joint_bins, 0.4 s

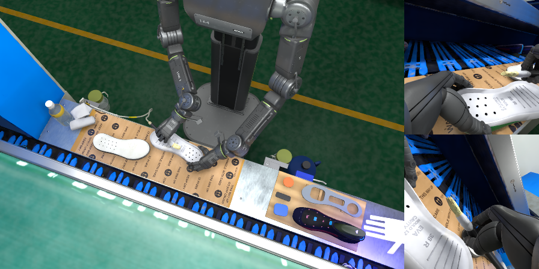R joints -6 7 -36 93 -56 -65 64, 434 -133 64, 26 -34 -90, 92 -21 34, 0, tips 13 36 102, 20 42 104, 4 41 103, -11 40 102, -23 46 92. L joints 8 11 -29 67 80 -31 -18, 449 3 26, -14 -75 -64, -98 18 0, 71, tips 14 3 104, 17 -80 105, 4 -81 105, -10 -81 102, -23 -78 91. Torso joints 853. Base. Camera 781 188 1252, -33 -14 -93, -34 94 -2

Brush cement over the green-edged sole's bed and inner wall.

133 109 125 110 112 120 148 0 128 128 128 128 128 128 128 127 128 128 128 128 129 129 128 128 128 128 128 128 128 128 172 128 128 128 128 128 128 127 128 128 128 127 128 127 128 128 128 128 128 128
